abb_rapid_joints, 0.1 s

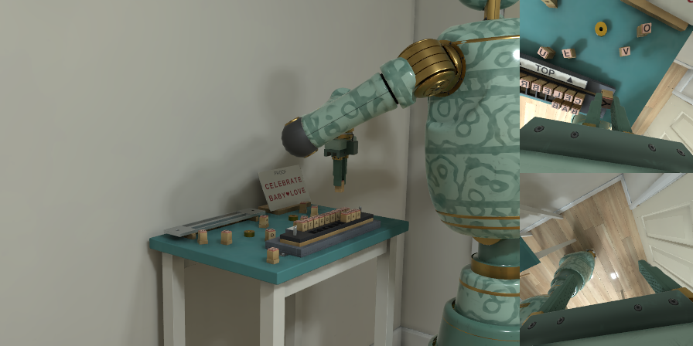R joints 41 88 -10 115 162 -150 90, 339 -458 342, 0 0 -100, 0 -100 0, 110. L joints 58 33 -64 114 110 -131 -43, 409 135 119, 1 0 -100, 34 -94 1, 17. Torso joints 348. Base. Camera -804 1380 438, 77 -61 -17, -62 -78 1
T_ROB_R: MoveAbsJ [41.4,87.8,-9.6,114.8,161.7,-150.4,89.6], vmax, fine, tool0;
T_ROB_R: g_MoveTo 110.0;
T_ROB_L: MoveAbsJ [58.5,33.3,-63.7,113.9,109.8,-131.2,-42.9], vmax, fine, tool0;
T_ROB_L: g_MoveTo 16.9;
Set_torso [347.7];
Set_base [0.0,0.0,0.0];

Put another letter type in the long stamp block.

T_ROB_R: MoveAbsJ [41.5,87.8,-9.6,114.9,161.7,-150.5,89.7], vmax, fine, tool0;
T_ROB_L: MoveAbsJ [53.2,38.6,-59.7,121.4,112.0,-134.9,-66.3], vmax, fine, tool0;
T_ROB_L: g_MoveTo 0.0;
